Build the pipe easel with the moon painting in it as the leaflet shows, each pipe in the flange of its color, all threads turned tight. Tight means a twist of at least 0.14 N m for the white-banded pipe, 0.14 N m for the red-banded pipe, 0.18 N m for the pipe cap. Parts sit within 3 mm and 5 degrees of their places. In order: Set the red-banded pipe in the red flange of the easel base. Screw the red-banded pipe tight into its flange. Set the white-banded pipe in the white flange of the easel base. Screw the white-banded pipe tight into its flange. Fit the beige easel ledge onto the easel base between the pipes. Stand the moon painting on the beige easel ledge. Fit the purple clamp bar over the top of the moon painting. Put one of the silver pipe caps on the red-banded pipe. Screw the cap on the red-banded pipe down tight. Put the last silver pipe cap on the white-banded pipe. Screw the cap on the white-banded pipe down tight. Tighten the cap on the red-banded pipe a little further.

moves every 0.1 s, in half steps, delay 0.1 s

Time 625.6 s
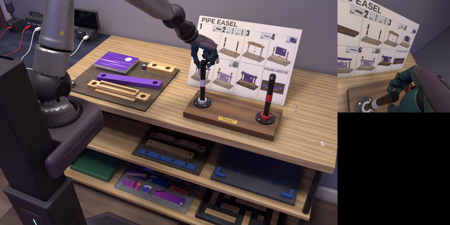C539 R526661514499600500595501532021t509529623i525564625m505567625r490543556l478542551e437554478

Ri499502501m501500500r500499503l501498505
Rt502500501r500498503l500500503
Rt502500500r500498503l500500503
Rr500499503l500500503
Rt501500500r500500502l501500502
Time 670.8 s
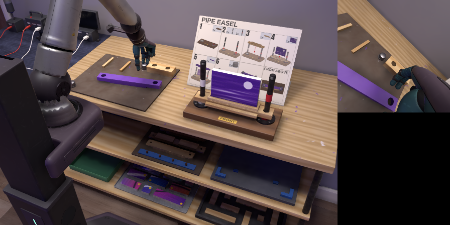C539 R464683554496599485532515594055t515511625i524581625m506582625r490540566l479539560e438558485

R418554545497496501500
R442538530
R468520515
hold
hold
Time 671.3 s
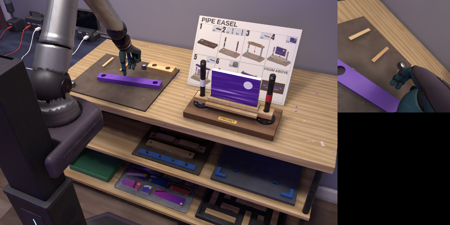C539 R449693563496598483530517594055t515511625i524581625m506582625r490540566l479539560e429564498

hold
R501500498
R501502498
R501512498
R501528498
R501548498
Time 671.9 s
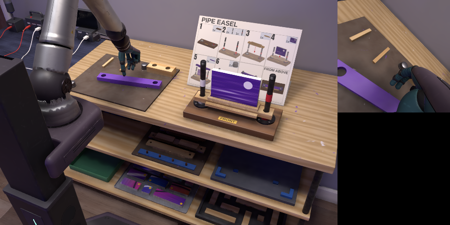C539 R448695563496599484530517594055t515511625i524581625m506582625r490540566l479539560e429565499

R501564498
R499564497
R501556496
R501534496500500500500
hold
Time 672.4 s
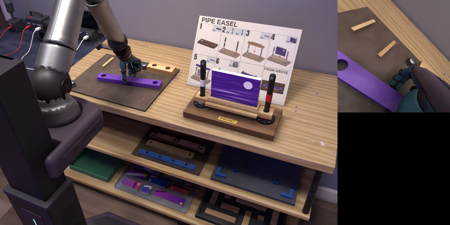C539 R448706563496598483529517594055t515511625i524581625m506582625r490540566l479539560e433571505

hold
Ri500502500
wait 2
R499504496t500512499i500488500m500489500
hold
Rt500511499m500488500
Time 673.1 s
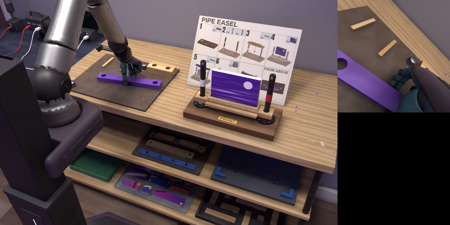C539 R448707564496599484529516594051t515513625i524580625m506580625r490540566l479539560e434573506

Rt500501500i499501500m500501500
Rt501511498i499497499m500498498r500500498l500501498
Rt502522495i499492498m500493497r500500497l501500497
Rt502526492i499488497m500489496l501500497
Rt502524493r500500497l501501497
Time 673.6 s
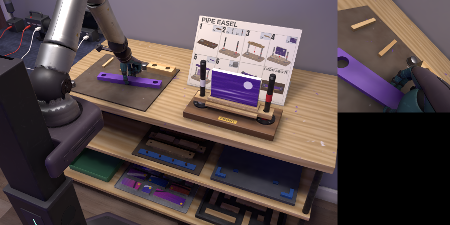C539 R448707563496599484529517594036t515522624i524573625m506573625r490540564l479539558e434573506

Rt502526493i498484497m499486496r500500497l501500497
Rt502525493l500500498
Rm499486496r500500497l500500498
hold
Rt502526492r500501497l500501498
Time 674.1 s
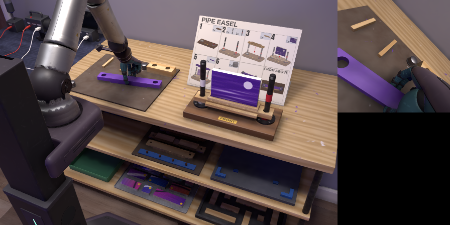C539 R448707564496599484529517594035t515522624i524572625m506572625r490540560l479540554e434573506

hold
R499498496
R499480496r499501498l500501498
R502456494
R514420490
R529394482r500502499l500501500
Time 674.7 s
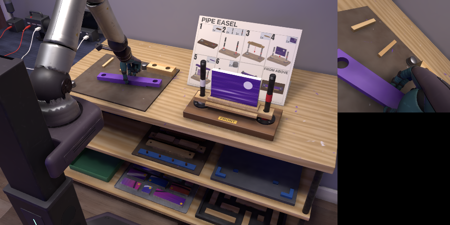C539 R448705563495598483529517594035t515522624i523572625m506572625r490542557l478541551e433571505

R554386469500502500500
R572388458
R585396450500504500500
R590398447
R591400445500504500500
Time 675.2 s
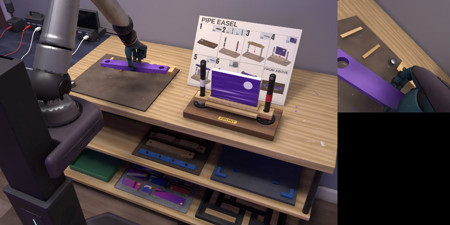C539 R458685558495599484530517594035t515522624i523572625m506572625r490543556l478542551e434559489

R591400445e509464421
R591402445499504502500e500470427
R591402445e498474434
R591402445500504500500e498480441
R594406444500504500500
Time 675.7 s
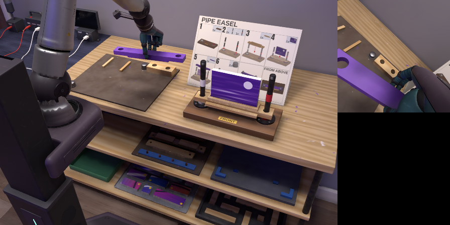C539 R476665547495599484533517593035t515522624i523572625m506572625r490543556l478542551e436552473

R601418442500504500500
R609436436500504500500
R614458432498504499500
R619478429498506499500
R622490428
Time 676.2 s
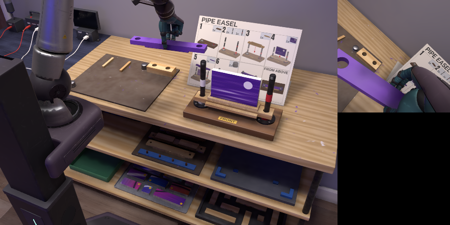C539 R496650536494599484535517592035t515522624i523572625m506572625r490543556l478542551e438550464

R622496426500506500500
R625498425
R623498424500506500500
R622500426500506500500
R622498426500506500500
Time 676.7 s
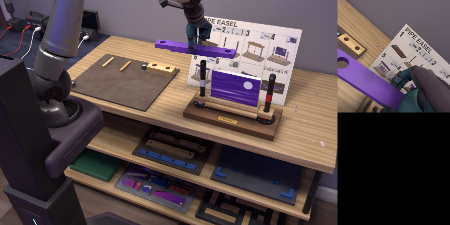C539 R521649522494598484538518591035t515522624i523572625m506572625r490543556l478542551e450554462

R622500426501506498500
R620498427
R609498434501504498500
R594500444500504500500
R568508457
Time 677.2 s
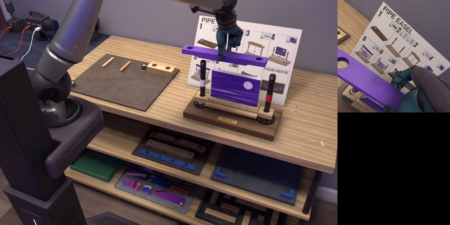C539 R545649508493598484542517589035t515522624i523572625m506572625r490543556l478542551e464562460

R545514470
R523514482
hold
hold
hold
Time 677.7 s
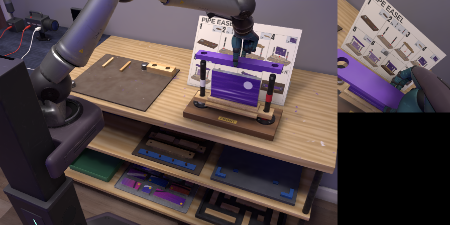C539 R555652502492598484543518589035t515522624i523572625m506572625r490543556l478542551e471567459

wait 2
R495502496503502499500
R493506496504502499500
R493508496506502500500
R493508496
R495510496
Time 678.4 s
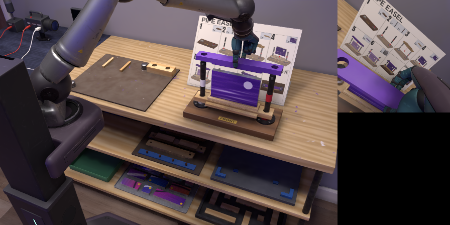C539 R555653501493599486544516589035t515522624i523572625m506572625r490543556l478542551e470567458

R497510497
R497512497
R496510499
R496512499
hold
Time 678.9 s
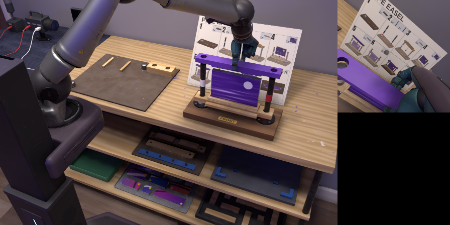C539 R554655501492599487544515589035t515522624i523572625m506572625r490543556l478542551e471567457

hold
hold
hold
R499496497504500501500
R499492497506498502500
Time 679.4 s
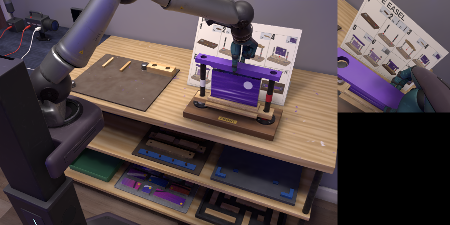C539 R554656501492599487544515589035t515522624i523572625m506572625r490543556l478542551e471568457

hold
R497494497
R496496499502500501500
hold
hold
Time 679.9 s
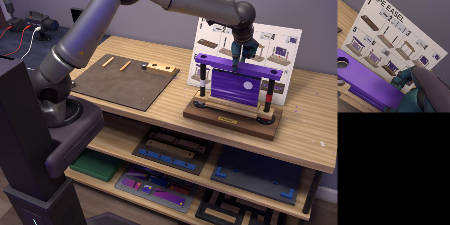C539 R555656501491599490543513589035t515522624i523572625m506572625r490543556l478542551e472568456

hold
R496498499499500504500
R496498499501500504500
R496500499499500504500
R497502501499500497500
R496504501497500495500
R496506501496500492500
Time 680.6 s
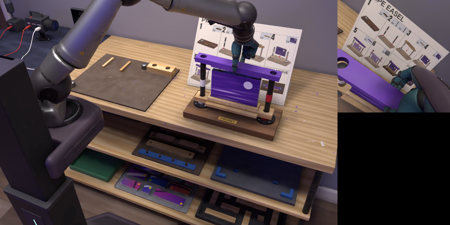C539 R554656501490599489543514589035t515522624i523572625m506572625r490543556l478542551e473568456

hold
R496502499
hold
hold
hold
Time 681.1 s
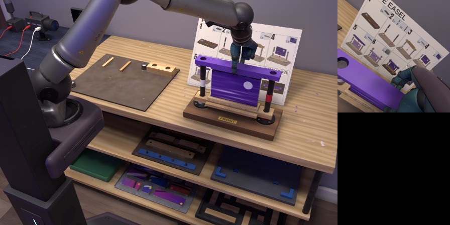C539 R554657501493599488543514589035t515522624i523572625m506572625r490543556l478542551e472568457

R498500499
R498504499t501525493i499485496
R498508499
R496510499
R496510499
R496510499
R498510499
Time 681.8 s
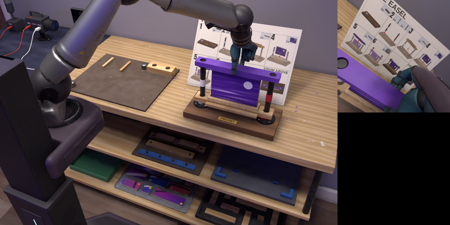C539 R554659501493599488543514589035t515522624i524572625m506572625r490543556l478542551e472568457

R498510499
R498510499
R496510499
R496508499
hold
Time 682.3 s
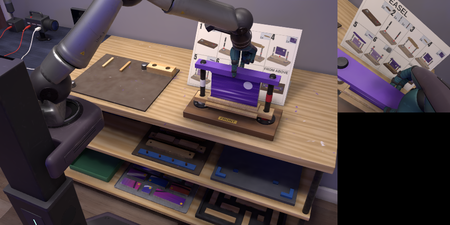C539 R554662501493599488543514589035t515522624i524572625m506572625r490543556l478542551e473569457

R496504499t502526492m499488496
R498498499
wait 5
R496498499t502520495i499489497m500491497
Rt500507499i500496499m500497499
Rt500499500i500501500m500501500
Rt500497500i500503500m500503500
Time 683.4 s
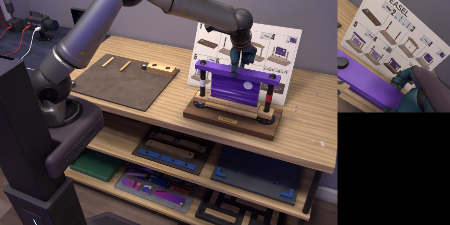C539 R554662501493599488543514589036t515521624i524572625m506572625r490543556l478542551e473569457

Rt500496500i500505500m500505500
Rt500491500i500510500m500510500r500498503l501498503
Rt500493500i500507500m500507500r500499503l500499503
Rm501503500r500498506l500499504
Rt501499500r500499503l500499502
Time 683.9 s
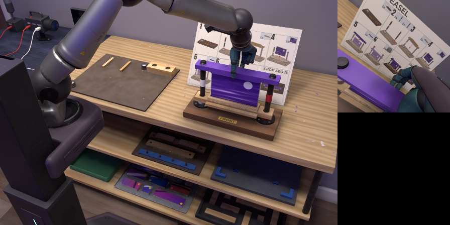C539 R554662501493599488543514589053t514513624i524581625m506581625r490542558l478541553e473569457

Rr500500502l501498504
Rr500500502
Rl501499503
Rr500500502
Rr500500502l500500502
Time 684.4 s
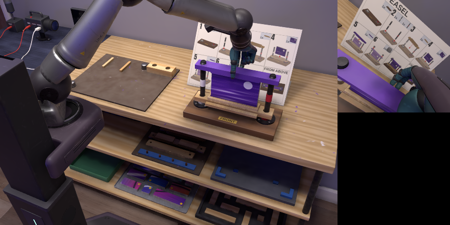C539 R554662501493599488543514589054t515512624i524582625m507581625r490541563l479539558e473569457

Rr500500502
hold
Rr500499501
R497488497r500499501
R497470497
R496450499
R498440499
R498446499
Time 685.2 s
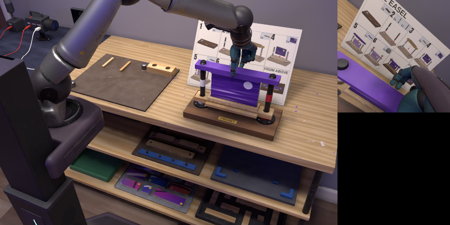C539 R554659501493599488543514589054t515512624i524582625m507581625r490540566l478539560e472568457

R498464499
hold
hold
hold
hold
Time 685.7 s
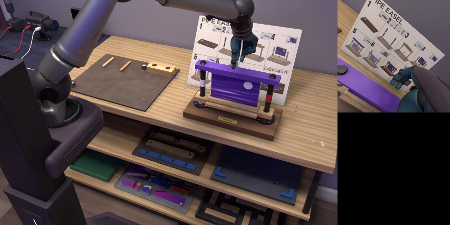C539 R554652501493599488543514589054t515512624i524582625m507581625r490540566l478539560e470566457

Ri499501500
Rt500495501i498507501m499490497
Rt500486501i495516501m498471480
Rt500480499i494519499m499465462
Rt500481498i494516497m501475457
Ri496509498m501490470
Rt500495499m501499488
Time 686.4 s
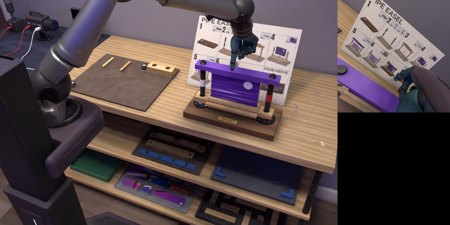C539 R554652501493599488543514589065t515493624i518602625m505545589r490540566l478539560e470566457

Rm500500495
hold
R490494505t500511501i499490501
R477488518501500498500i499488501
R455484542t500514501i500487501
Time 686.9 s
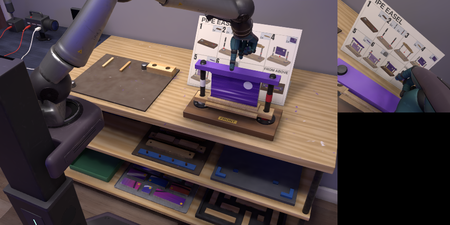C539 R554652501493599488543514589068t515490624i515602625m506544574r490540566l478539560e470566457

R428486567503500497500t500512500i500489500
R409488588t500513500i500489500
R397492599505500497500t500513500i500490500
R394492602t500501500i500498500
R393494604505500497500t500508500i500493500m500500499r500500499l500501499
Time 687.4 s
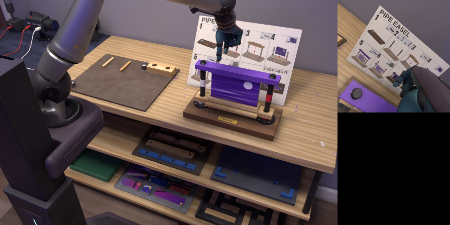C539 R541650514494599489544512589037t515511624i515582626m506544574r490540566l478539560e461560460

R394502602t500502500i500495500m501500500r500500501
R394514601505500497500r500500501l501500500
R397530599m500500501r500500501
R400546596505500497500t501511499i501488498m500500499r500500498l501500499
R403558593t500503500i500499500m499500500r500500499l500500501
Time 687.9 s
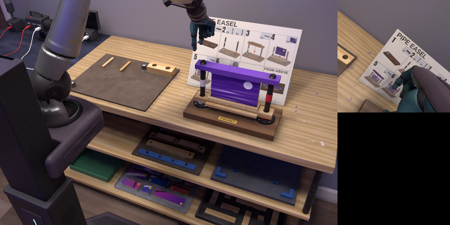C539 R521651535496600492544509589030t515515624i515576626m507544574r490540567l479539560e451556466

R406564592505500497500i500502500l500500501
R406568592m500500501r500500501l500500501
R406568592505500497500
R406568592
R406568590505500497500
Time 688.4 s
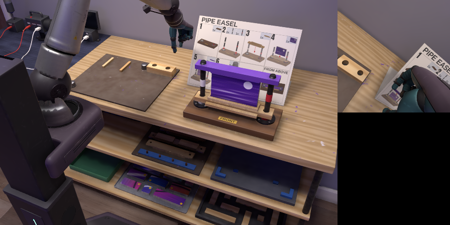C539 R502664554497600494544506590026t515518625i515576625m506544574r490540566l479539560e448558477

R406568590
R406568590505500497500
R406568592
R407568592505500497500
R407568592505500497500
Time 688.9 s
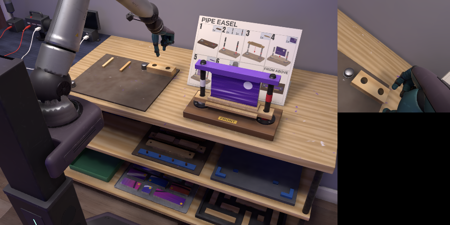C539 R484678573498600497544504590026t515518625i515576625m506544574r490540566l479539560e442564493

R408566590505500497500
R415560582
R428552567503500497500
R449536547
R471520526
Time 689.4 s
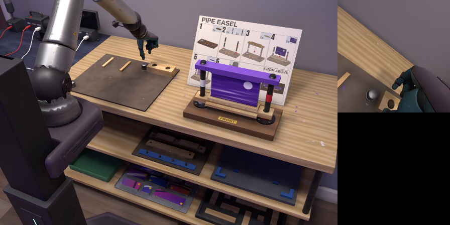C539 R467691590500600499544501590026t515518625i515576625m506544574r490540566l479539560e429575510

hold
hold
hold
hold
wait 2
R504500495
